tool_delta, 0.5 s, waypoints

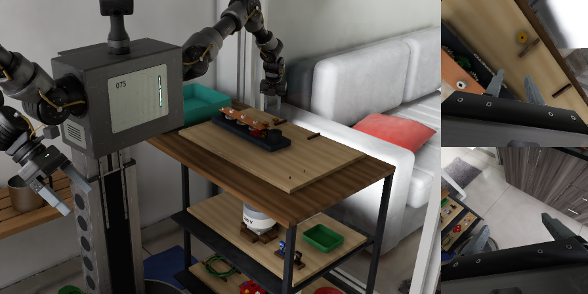R -312 576 936, 68 71 -18, -11 -15 -98, 110. L 235 815 2101, 4 98 17, 97 0 -24, 44. Base. Camera 943, 0 44 90, 100 0 0

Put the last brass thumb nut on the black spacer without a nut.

R500500500 L573504549509515462500 B500500500
